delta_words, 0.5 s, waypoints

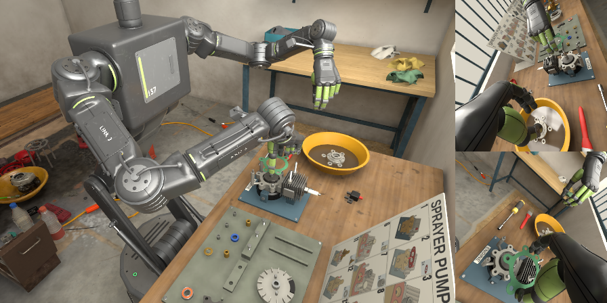R 128 498 619, -1 100 -1, 48 1 88, 70, tips 15 4 124, 23 87 125, 6 92 125, -10 43 56, -22 41 51. L 282 444 851, 1 100 -2, 0 2 100, 26, tips 15 -26 124, 23 -67 125, 6 -67 125, -10 -40 66, -21 -39 60. Base. Camera 1476, -1 60 80, 100 2 0

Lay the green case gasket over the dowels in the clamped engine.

R left 5 down 16 away 37 tipaway 0 close 15t500509500i500499500m500493500r500500500l500500500 L right 0 open 1t500501501i500500500m500499500r500500499l500500500 B500500500
